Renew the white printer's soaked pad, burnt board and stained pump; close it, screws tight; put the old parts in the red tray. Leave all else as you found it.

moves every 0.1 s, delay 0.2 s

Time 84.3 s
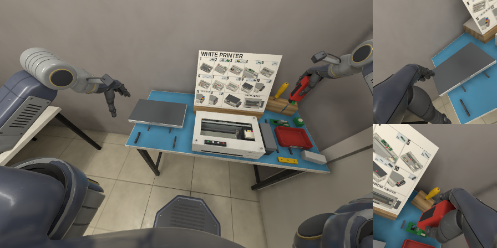C553 R632591365498600501530499595036t515520624i521572625m503572626r488570622l472567609e622560263 L433590342500600500485500401096t515512623i521395625m504394625r488393622l472396602e376569265

R526498509
R507498502
hold
hold
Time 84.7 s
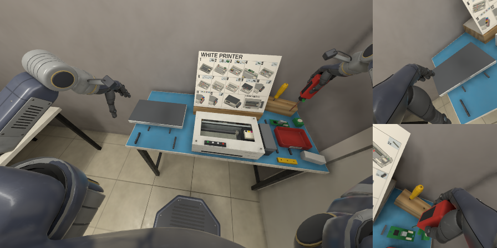C553 R647593371498600502537499593036t515520624i521572625m503572626r488570622l472567609e618558271 L433591342500600500485500401096t515512623i521395625m504394625r488393622l472396602e376570265

hold
hold
R498498499
R497497499
hold
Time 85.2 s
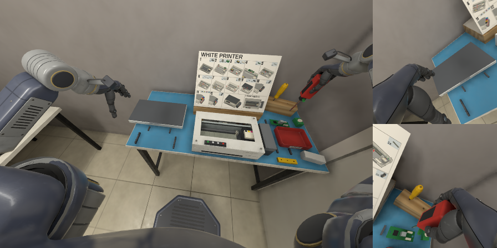C553 R647592371499600502537498593036t515520624i521572625m503572626r488570622l472567609e618559272 L433591342500600500485500401096t515512623i521395625m504394625r488393622l472396602e376570265

hold
hold
B502499500
Rt501528492m501491497r501496499 B510496500
B522490500
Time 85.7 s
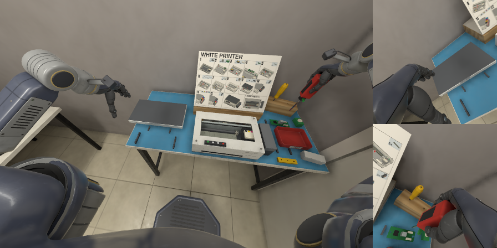C553 R647592371499600502537498593036t515520624i521572625m503572626r488570622l472567609e618559271 L433591342500600500485500401096t515512623i521395625m504394625r488393622l472396602e376570265

B533485500
B541481501
B543481501
B538483500
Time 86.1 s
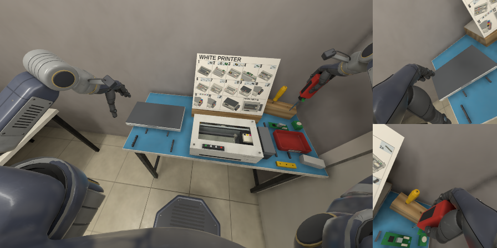C553 R647591372499600503537498593036t515520624i521571625m504572625r488570622l472567609e619559274 L434591343501600500485500401096t515512623i521395625m504394625r488393622l472396602e378570267

B527487500
B514493500
hold
hold
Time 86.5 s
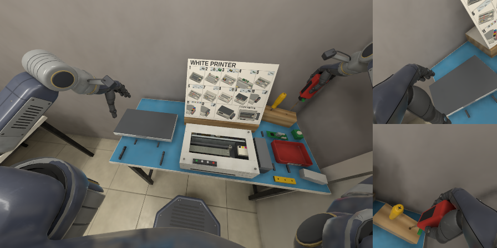C554 R646593370498600501537499593036t515520624i521571625m504572625r488570622l472567609e617558269 L433591341500600499485499401096t515512623i521395625m504394625r488393622l472396602e375570263

hold
hold
hold
hold
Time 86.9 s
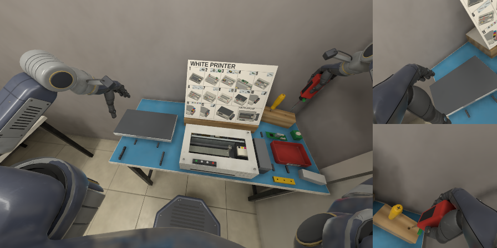C553 R647591371499600503537498593036t515520624i521571625m504572625r488570622l472567609e619559272 L433591342501600500485500401096t515512623i521395625m504394625r488393622l472396602e377570266

hold
hold
hold
hold
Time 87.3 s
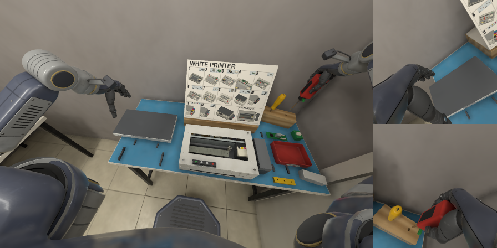C553 R647593371499600502537499593036t515520624i521571625m504572625r488570622l472567609e618559271 L433591342500600500485500401096t515512623i521395625m504394625r488393622l472396602e376570265

hold
hold
R499508498
R498517497500501500500
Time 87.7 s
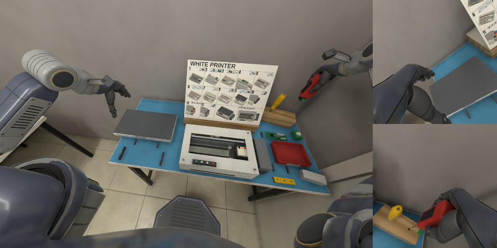C553 R647592371499600502537498593036t515520624i521571625m504572625r488570622l472567609e618559271 L433591342500600500485500401096t515512623i521395625m504394625r488393622l472396602e376570265

R499516497
R499509499
R499503499t500528492r500497499
hold
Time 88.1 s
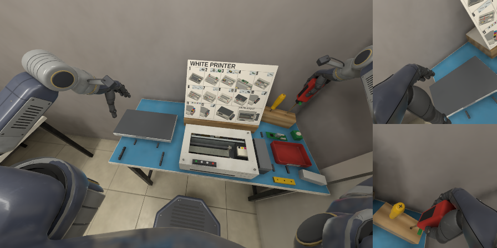C553 R646598370499600502538499593036t515520624i521571625m504572625r488570622l472567609e618562270 L433591342500600500485500401096t515512623i521395625m504394625r488393622l472396602e376570265

hold
hold
hold
hold
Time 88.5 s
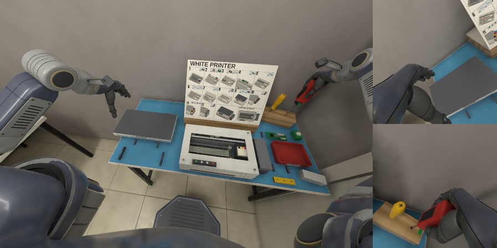C553 R646599370499600502538499593036t515520624i521571625m504572625r487570622l472567609e619563270 L433591342500600500485500401096t515512623i521395625m504394625r488393622l472396602e376570265

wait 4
R500499499
R501501500499500500500
R500505500
R499510499
R499519498
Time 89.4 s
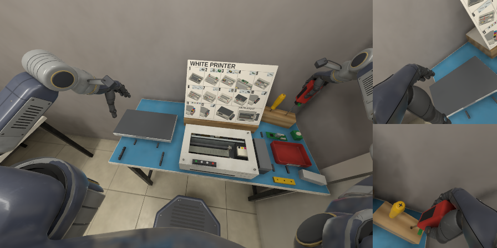C553 R647600371498600501538500593036t515520624i521571625m504572625r487570622l472567609e618563271 L433591342500600500485500401096t515512623i521395625m504394625r488393622l472396602e376570265

R500526498
R500529498
R500527498e499511500
R499515499
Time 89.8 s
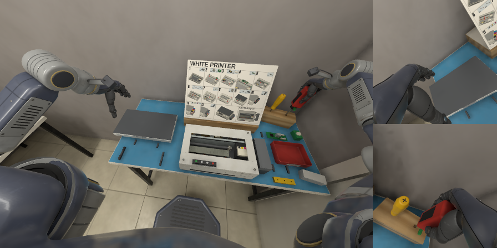C553 R647610371498600501538500593036t515520624i521571625m504572625r487570622l472567609e618567271 L433591342500600500485500401096t515512623i521395625m504394625r488393622l472396602e376570265

R499503499
hold
hold
hold
Rt500520495i500489497m500494498r501498500
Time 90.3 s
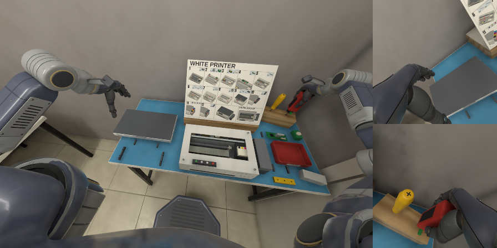C553 R647616371498600501538500593036t515520624i521571625m504572625r487570622l472567609e618570270 L433591342500600500485500401096t515512623i521395625m504394625r488393622l472396602e376570265

Rt500506499i500497499m500498499r500499500
Rt500499500i500501500m500501500r500501500l500501500
Rt500498500i500502500m500502500r500502500l500503500
Rt500497500i500503500m500503500r500504500l500504500
R499499498t500496500i500504500m500504500r500506500l500506500
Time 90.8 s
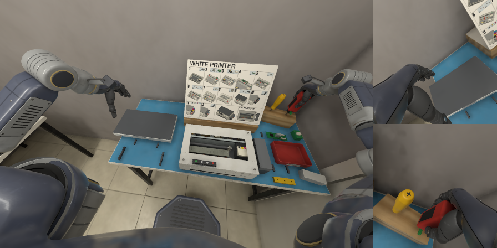C553 R647616371498600501538500593039t515519625i521572625m503573625r487570622l472568609e618570270 L433591342500600500485500401096t515512623i521395625m504394625r488393622l472396602e376570265

Rt500489500i500512500m500512500r500513500l500518500
Rt500491500i500510500m500510500r500512500l501516500
R500500499
Rt500499500
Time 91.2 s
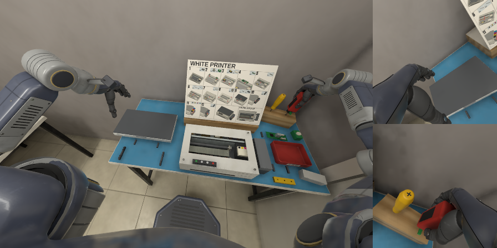C553 R647616371499600501538499593049t515514625i521578625m503578626r487578622l472576610e618570270 L433591342500600500485500401096t515512623i521395625m504394625r488393622l472396602e376570265

Rl500501500
Rm501500500
hold
hold
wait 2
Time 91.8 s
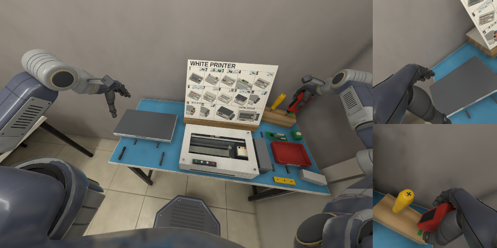C553 R647616371499600501538500593062t515508625i521585625m504585626r487586622l473588609e618571270 L433591342500600500485500401096t515512623i521395625m504394625r488393622l472396602e376570265

hold
R500500499
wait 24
R500496499
R500480499
R499462499
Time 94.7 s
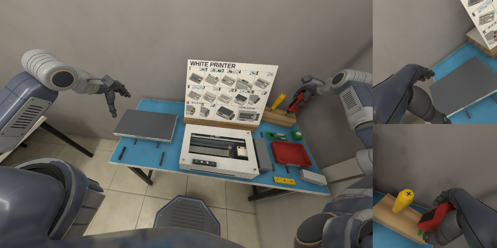C553 R647616371499600501538500593062t515508625i521585625m504585626r487586622l473588609e618571270 L433591342500600500485500401096t515512623i521395625m504394625r488393622l472396602e376570265

R499453499
R499456499
R499473499
hold
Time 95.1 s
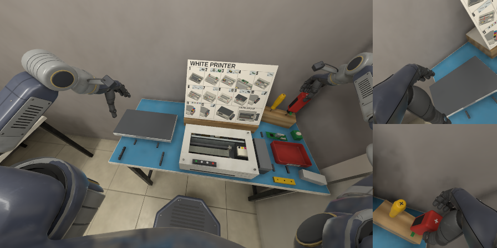C553 R647601371499600501538499593062t515508625i521585625m504585626r487586622l473588609e618564271 L433591342500600500485500401096t515512623i521395625m504394625r488393622l472396602e376570265

hold
hold
hold
R499499498
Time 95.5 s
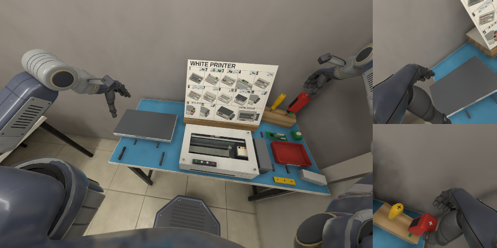C553 R647596371499600501538500593062t515508625i521585625m504585626r487586622l473588609e618561272 L433591342500600500485500401096t515512623i521395625m504394625r488393622l472396602e376570265

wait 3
Ri500501500
Rt500496500i499505501m500491497r500496499l500499500
Rt500489500i497512500m500471483r500480492l502486501
Rt500483499i495517499m501462465r502459473l505461490
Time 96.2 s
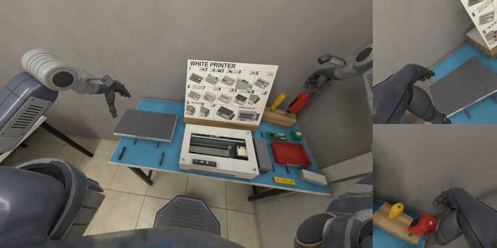C553 R647596371499600501538500593062t515508625i521586625m504585626r487586622l473588609e618561272 L433591342500600500485500401096t515512623i521395625m504394625r488393622l472396602e376570265

Rt500483498i495515497m502471458r502461455l506454469
Rm502486469r503476454l504467453
Rr502493470l502489463
Ri500503499m500498493r500499488l500499480
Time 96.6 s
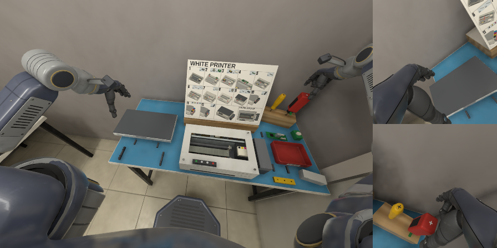C553 R647596371499600501538500593069t515491624i516604624m506546586r490543587l478543591e618561272 L433591342500600500485500401096t515512623i521395625m504394625r488393622l472396602e376570265

Rm500499495r500500498l501500496
Rr500500499l501500498
Rt501500500l501500498
Rl500501497
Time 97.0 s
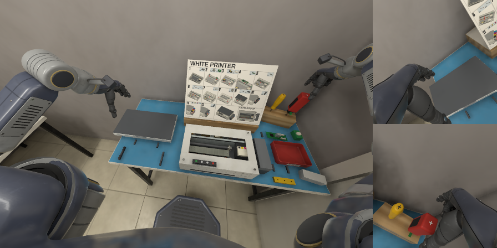C553 R647596371499600501538500593071t514488623i515604624m506543575r490540567l479538562e618561272 L433591342500600500485500401096t515512623i521395625m504394625r488393622l472396602e376570265

Rl500500498
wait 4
R492491491500493500500t500514501i500492501e505495492 L520505495t500487501i500509501m500509500r500508500l500506503
R483485481499485500500t500517501i500488501 L541511492t500483501i500512501m500513500r500512500l501509505
R477495472499479500500t500516501i500488501 L549512490i500513500m500512500r500512500
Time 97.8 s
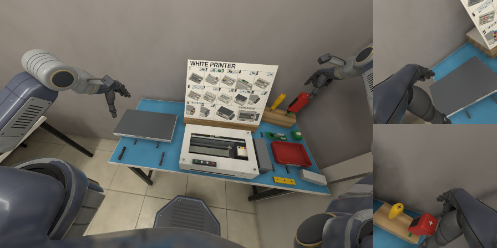C553 R646596370498600501536500593071t515488623i515604624m506543574r490540566l479539560e618561272 L434591342500600500485500401096t515512623i521395625m504394625r488393622l472396602e376570265

R471510468498475500500t500513500i500493499 L549512490501500499500t500495500i500508499m500506500r500511500l501505502e512496536
R468516466498473500500t500514500i500492499 L548513490t500498500i500504500m500505500r500505500l500506503e515495538
R467516467498472500500i500490500 L547513490500500499500i500502500m500505500r500504500e520496542
R466517469498472500500t500505500i500488500 L547512490500500499500r500502500l500504502e526498545
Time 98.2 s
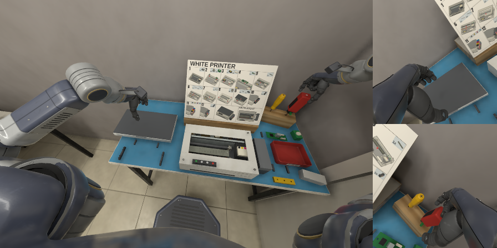C553 R635596359499600498504502600044t515508624i515590626m506543574r490540566l479539560e623564262 L455597338501600500485501401072t515496624i521411625m504407625r488408622l473405607e380568279

R464518473498472500500t500502500i500495500 L547512491l500501501e532497546
R464519478498471500500t500502500i500495500 L548512491500500499500e538499545
R466519483498471500500i500497500 L548513490e542500542
R470516488498472499500t500511498i501487498m500500498r500500498l500501498 L547513490501500499500e546501538
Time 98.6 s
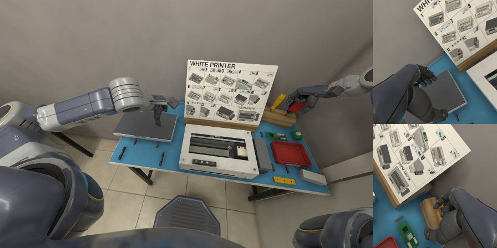C553 R621604347502600496463504593030t515516624i515579626m506543574r490540566l479539560e625573252 L477602334502600500485501401068t515495624i521412625m504412625r488411622l472410609e392567298

R473514492499472499500t500503500i500496500m500501500r500500499l500501500 L547512491501500499500e549503533
R475513495499473499500t500499500i500501500m500500501r499500500 L547512491e552505528
R475513496499473498500m500500501r500500501l500500501 L547512490500500499500e552504523
R474514497499473498500 L546513490e551504518
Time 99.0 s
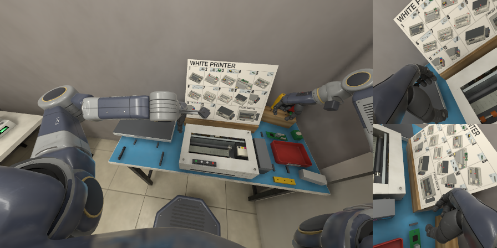C553 R608611342505600496428507569020t515523624i516571625m506544573r490540565l479539559e623578254 L498608330503600501485501401068t515495624i521412625m504412625r488411622l472409609e412567315

R474514498499473499500 L547512490501500499500e553506513
R473514500499472499500 L547512490e551506509
R475514501499474498500 L546513490e550506504
R484508500500485499500 L546512490500500499500e548507500
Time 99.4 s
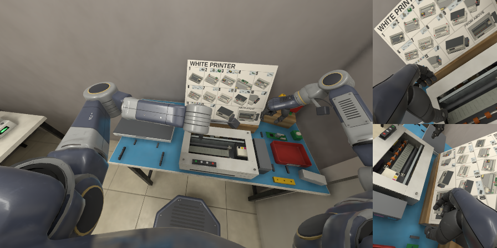C553 R597618341509600497406510533026t515518624i515576625m506543574r490540566l478539560e620579262 L519614326504600501485502401068t515495624i521412625m504412625r488411622l472409609e436569323

R493502499500495500500 L547512491e546506497
L547512490501500498500e544505494
L543511490e541505491
L526506494
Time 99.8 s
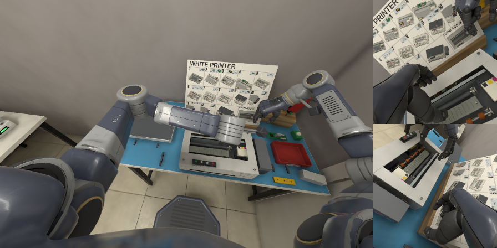C553 R592621342511599499402511514026t515518624i515576625m506543574r490540566l478539560e617579267 L540620322504600501486502401068t515495624i521412625m504412625r488411622l472409609e458571323

hold
L498499500
hold
hold
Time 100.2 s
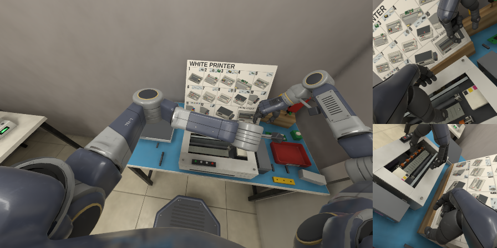C553 R592621342511599499402511514026t515518624i515576625m506543574r490540566l478539560e616579268 L550623320505600502486503401068t515495624i521412625m504412625r488411622l472409609e469573321

R500499499
B496502500
B486507500
B472514500
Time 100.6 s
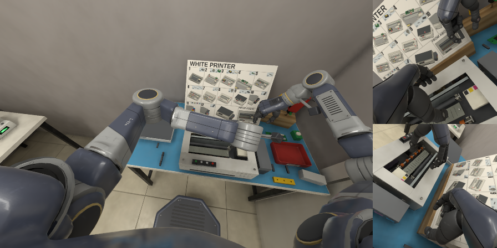C553 R592621342511599498402511514026t515518624i515576625m506543574r490540566l478539560e617579268 L550623320505600502486503401068t515495624i521412625m504412625r488411622l472409609e469573321

B461520500
B456523500
B458522500
B467517500
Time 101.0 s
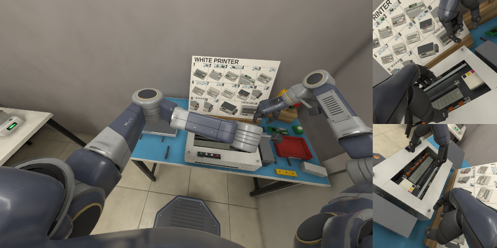C553 R591621341511599498402511514026t515518624i515576625m506543574r490540566l478539560e618579269 L549623319505600502486503401068t515495624i521412625m504412625r488411622l472409609e470573322

B481509500
hold
hold
hold
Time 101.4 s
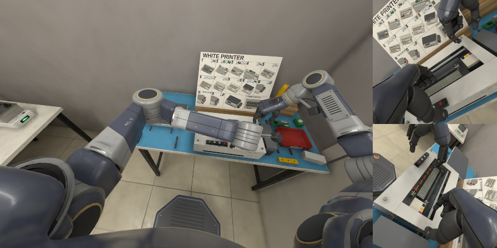C553 R592621343511599499402511515026t515518624i515576625m506543574r490540566l478539560e618579270 L551622322506600503486503401068t515495624i521412625m504412625r488411622l472409609e471573323

hold
hold
hold
hold
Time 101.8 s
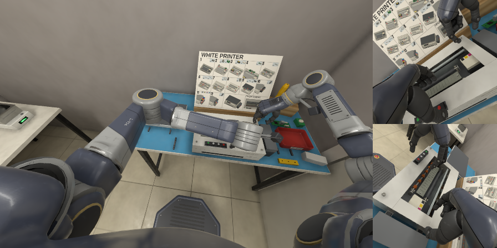C553 R591622342511599498402511514026t515518624i515576625m506543574r490540566l478539560e616579267 L549623320505600502486503401068t515495624i521412625m504412625r488411622l472409609e469573320

hold
hold
hold
R498515498 L498514498
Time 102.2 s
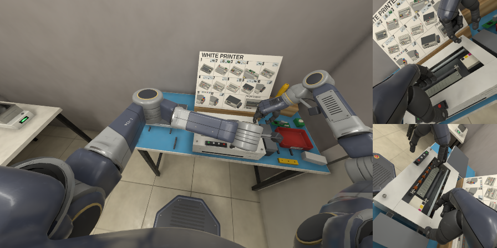C553 R592621342511599499402511514026t515518624i515576625m506543574r490540566l478539560e617579268 L550623320505600502486503401068t515495624i521412625m504412625r488411622l472409609e469573320

R498531497 L498529498
R499532498499500500500 L499531499
R500524499 L499524499e499509498
R499516499 L499516499500500500500
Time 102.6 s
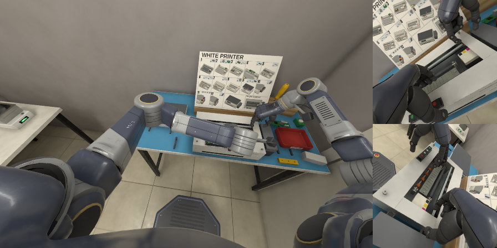C553 R592630342511599498402511514026t515518624i515576625m506543574r490540566l478539560e616583267 L550631320505600502486503401068t515495624i521412625m504412625r488411622l472409609e469577320

R499508499 L499508499
R498502499 L499503498
hold
hold
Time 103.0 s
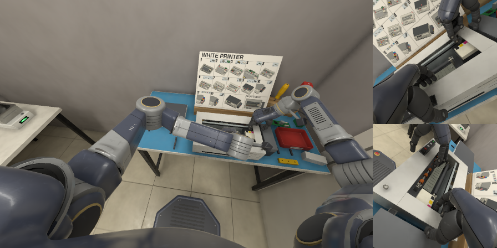C553 R592636342511599498402511514026t515518624i515576625m506543574r490540566l478539560e614587267 L550637320505600502486503401068t515495624i521412625m504412625r488411622l472409609e469580319

hold
R499499499
hold
L498498499
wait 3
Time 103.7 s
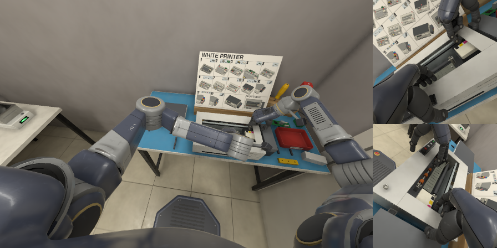C553 R592636342511599498402511514026t515518624i515576625m506543574r490540566l478539560e614587267 L549637320505600502486503401068t515495624i521412625m504412625r488411622l472409609e469580319

Rt500508500i500492500 Lt500491500i500509500m500508500r500508500l500510501
Rt500512500i500489500 Lt500487500i500512500m500512500r500512500l500513501
Rt500512500i500488500 Li500512500m500512500r500512500l500512500
Rt500501500i500500499 Lt500489500m500511500r500511500l500508499
Rt501507498i501494498m500500498r500500498l501500499 Lt500498500i500501500m500499500r500501500l500503500
Rt501515495i502487495m500500497r500500497l501500497 Lt500490499i500504499m500500499r500501499
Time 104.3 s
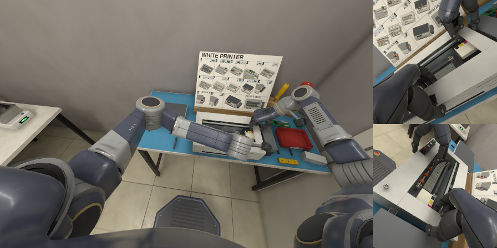C553 R592636342511599498402511514017t515524625i515568626m506543574r490540566l478539560e614587267 L549637320505600502486503401050t515486624i521421625m504422625r488421622l472422610e469580319

Rt501519495i502483495m500500497 Lt501482497i499508499m500501499r500503499l500499500
Rt501520495i502482495m500500497r500500497 Lt501479497i499510499m500504499r500503499
Rm500500497r500500497l501500498 Lt501479496i500512498m500506499l500501500
Rm500500497l501500498 Li500512498m500506499l500502500
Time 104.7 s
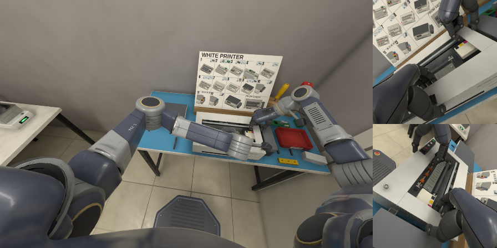C553 R592637342511599498402511514016t515524624i516567624m506543571r490540563l479539557e614587267 L549637320505600502486502401048t515485624i521422625m504422625r487421622l472425610e469580319

Rt502520495m500500497r500500497l500500498
Rm500500497r500500497l500500498
hold
R498497499m500500497r500501498l500501498 L499498500
